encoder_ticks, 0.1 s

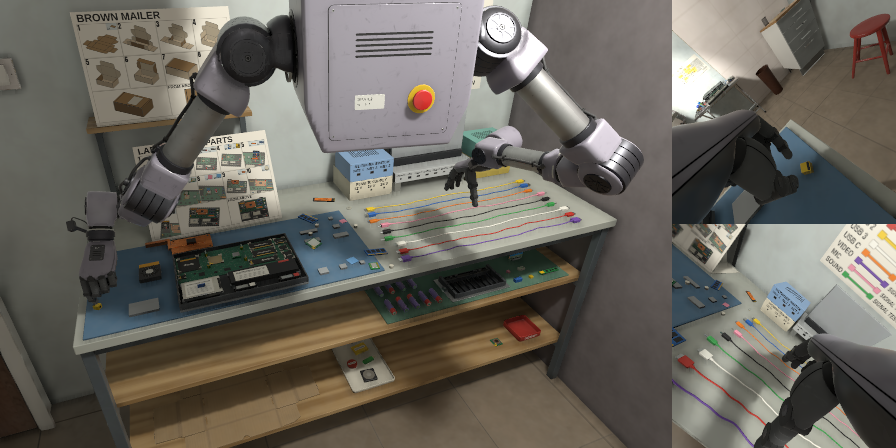R joints -37 43 125 26 -44 13, 320 -370 173, 0 0 -100, 97 25 0, 96, tips 15 -12 123, 26 105 124, 5 106 125, -16 106 122, -40 102 103. L joints 0 38 58 26 -98 155, 203 637 50, 1 0 -100, 99 -12 1, 11, tips 15 -28 124, 22 -65 126, 5 -44 74, -11 -40 66, -27 -38 60. Torso joints 628. Base. Camera -820 240 814, 84 -17 -52, -20 -98 0
1626,2542,3471,2341,1544,2198,96,15,-12,123,26,105,124,5,106,125,-16,106,122,-40,102,103,2051,2478,2707,2344,932,3807,11,15,-28,124,22,-65,126,5,-44,74,-11,-40,66,-27,-38,60,628,0,0,2048

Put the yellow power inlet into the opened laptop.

1627,2542,3471,2341,1544,2198,96,15,-12,123,26,105,124,5,106,125,-16,106,122,-40,102,103,2074,2471,2665,2330,949,3792,11,15,-28,124,22,-64,126,5,-44,74,-11,-40,67,-27,-37,59,628,0,0,2048
